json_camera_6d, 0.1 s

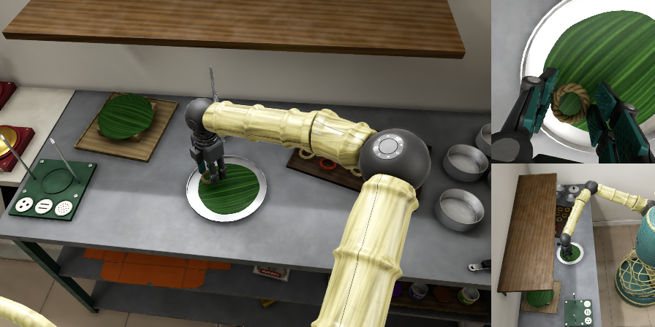R -99 23 1143, 4 62 79, 65 58 -49, 47. Base. Camera 958, -4 -62 -78
{"arm": {"position": [-0.099, 0.023, 1.143], "rotation": [0.758, -0.531, 0.379, 0.651, 0.580, -0.489], "gripper": 0.047}, "base": [0.000, 0.000, 0.000]}

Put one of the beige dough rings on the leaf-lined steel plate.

{"arm": {"position": [-0.104, 0.025, 1.143], "rotation": [0.758, -0.529, 0.382, 0.651, 0.581, -0.488], "gripper": 0.046}, "base": [0.000, 0.000, 0.000]}
